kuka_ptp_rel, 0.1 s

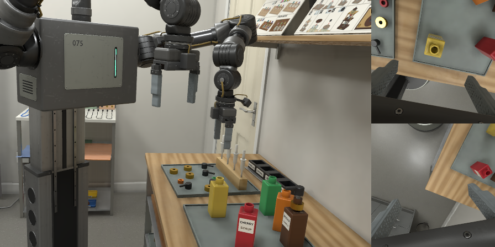R joints 140 -6 -138 91 -34 49 -170, 526 -34 463, 0 0 -100, 0 100 0, 110. L joints 115 44 -125 125 -66 5 40, 435 306 284, 0 0 -100, 80 -60 0, 110. Torso joints 870. Base. Camera 1106 -640 598, -65 73 -22, 73 68 7

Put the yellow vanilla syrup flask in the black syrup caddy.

R: PTP_REL {A1 -0.05, A2 -0.04, A3 -0.03, A4 -0.10, A5 0.00, A6 0.05, A7 -0.03}
L: PTP_REL {A1 -2.25, A2 -0.18, A3 -0.31, A4 -1.08, A5 0.83, A6 -1.85, A7 -0.87}
L: GRIP(78.0)
